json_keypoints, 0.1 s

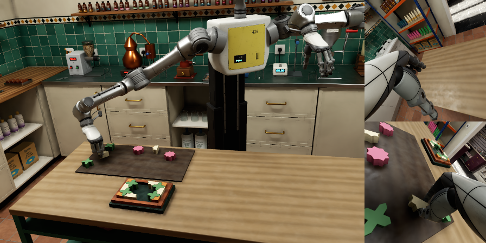R 133 -833 880, 0 0 -100, 97 23 0, 4, tips 16 36 134, 17 66 135, 7 47 76, -11 44 67. L 565 46 1263, 0 0 -100, -100 0 0, 104, tips 9 10 133, 25 -112 135, 6 -113 135, -11 -113 131. Base. Camera 1588 -875 1631, -87 29 -40, 34 94 -7
{"right": {"points": [133.3, -833.3, 1000.1, 121.6, -835.5, 880.1, 144.9, -830.1, 880.2], "thumb": [16.2, 36.5, 134.2], "index": [16.6, 66.4, 135.1], "middle": [7.2, 46.8, 75.7], "ring": [-10.7, 43.6, 67.1]}, "left": {"points": [565.1, 45.3, 1382.5, 503.0, 45.6, 1262.7, 626.7, 45.6, 1262.4], "thumb": [8.8, 9.9, 133.1], "index": [24.9, -112.4, 134.9], "middle": [6.5, -112.6, 135.3], "ring": [-11.3, -113.2, 131.3]}, "base": [0.0, 0.0, 0.000]}

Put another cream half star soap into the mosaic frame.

{"right": {"points": [145.0, -830.5, 1022.9, 135.1, -832.0, 902.9, 154.7, -827.8, 902.9], "thumb": [17.6, 53.9, 128.5], "index": [19.6, 50.3, 129.9], "middle": [7.1, 46.8, 72.7], "ring": [-10.6, 44.1, 64.1]}, "left": {"points": [564.7, 45.9, 1382.7, 502.7, 46.0, 1262.7, 626.4, 46.0, 1262.6]}}
